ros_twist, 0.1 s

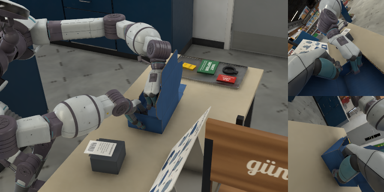R 798 -113 34, 44 6 -90, -4 100 5, 2, tips 24 48 150, 28 72 154, 6 69 152. L 858 -92 117, 20 -2 -98, 13 99 1, 0, tips 48 -79 127, 30 -53 79, 8 -50 81. Base. Camera 1119 -1366 1084, -20 80 -57, 98 21 -4

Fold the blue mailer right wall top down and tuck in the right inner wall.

right_twist: {linear: {x: 0.000, y: 0.000, z: 0.000}, angular: {x: 0.00, y: 0.00, z: 0.00}}
right_gripper: {position: 0.000}
right_thumb: {thumb_x: 0.000, thumb_y: 0.000, thumb_z: 0.000}
right_index: {index_x: 0.000, index_y: 0.000, index_z: 0.000}
right_middle: {middle_x: 0.000, middle_y: 0.000, middle_z: 0.000}
left_twist: {linear: {x: 0.011, y: -0.050, z: -0.077}, angular: {x: 0.00, y: 0.00, z: 0.00}}
left_gripper: {position: 0.000}
left_thumb: {thumb_x: 0.000, thumb_y: 0.000, thumb_z: 0.000}
left_index: {index_x: 0.000, index_y: 0.000, index_z: 0.000}
left_middle: {middle_x: 0.000, middle_y: 0.000, middle_z: 0.000}
cmd_vel: {linear: {x: 0.000, y: 0.000}, angular: {z: 0.00}}
